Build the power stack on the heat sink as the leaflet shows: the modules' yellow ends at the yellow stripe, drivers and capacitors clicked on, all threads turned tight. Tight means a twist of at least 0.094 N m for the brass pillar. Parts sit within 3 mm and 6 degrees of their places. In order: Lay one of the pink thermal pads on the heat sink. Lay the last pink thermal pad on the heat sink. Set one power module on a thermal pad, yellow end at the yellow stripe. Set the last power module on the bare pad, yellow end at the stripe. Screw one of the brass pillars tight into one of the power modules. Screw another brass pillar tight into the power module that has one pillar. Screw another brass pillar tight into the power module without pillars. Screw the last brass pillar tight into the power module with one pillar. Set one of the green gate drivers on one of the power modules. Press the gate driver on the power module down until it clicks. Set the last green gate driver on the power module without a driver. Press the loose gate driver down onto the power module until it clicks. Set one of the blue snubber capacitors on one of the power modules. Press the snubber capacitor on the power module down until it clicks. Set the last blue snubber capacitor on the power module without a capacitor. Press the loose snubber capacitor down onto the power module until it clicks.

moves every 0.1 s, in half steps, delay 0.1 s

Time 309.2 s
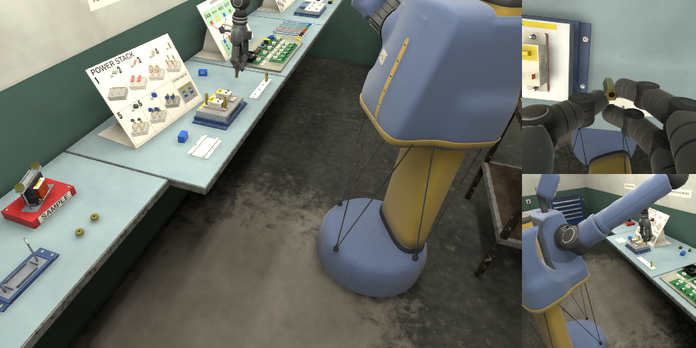C539 R475656617495600501521500598000t500488675i515515678m485503675e538538705

R450486448504402503500e469478440
R450490448506402503500e471476439
R450494446505404505500e470480436
R452498448505406505500e469490440
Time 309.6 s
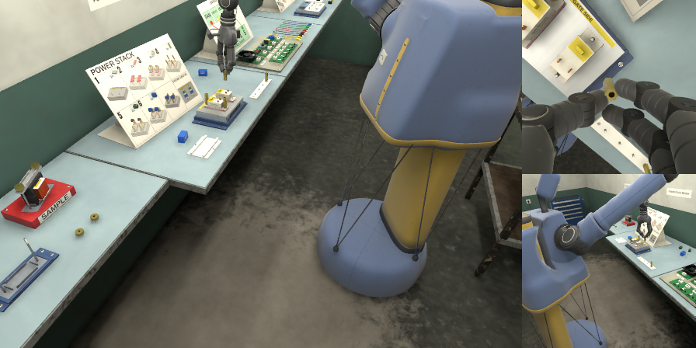C539 R464655606494600501452496588000t500488675i515515678m485503675e531532691

R458504455506418503500e462520462
R469512467506436503500e463530476
R481522479504458503500
R492524487502478502500
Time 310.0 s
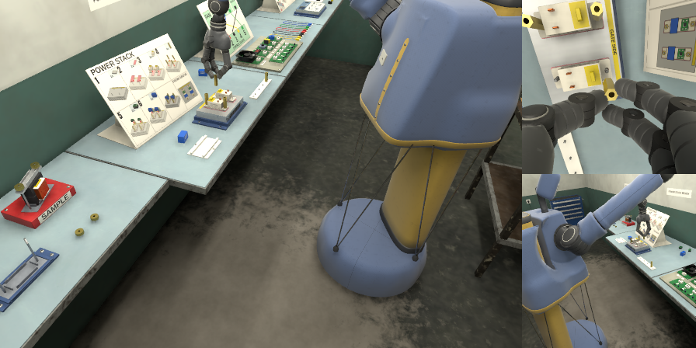C539 R455657598492600501414492550000t500488675i515515678m485503675e524533681

R499516494
hold
R502496498
hold
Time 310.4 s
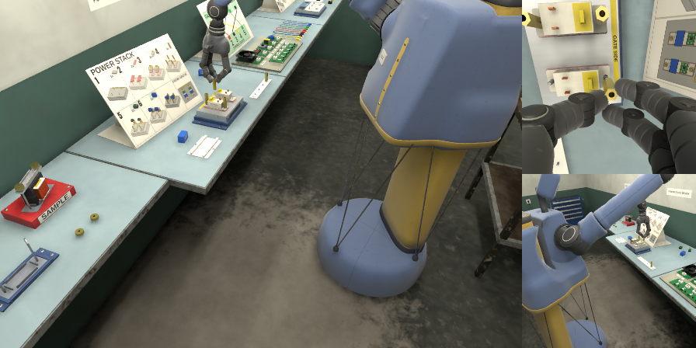C539 R454660597491600501411492545000t500488675i515515678m485503675e522535679

hold
hold
R502502498500494500500
R502508498500490500500
R502512498498490500500t500505498i500489496
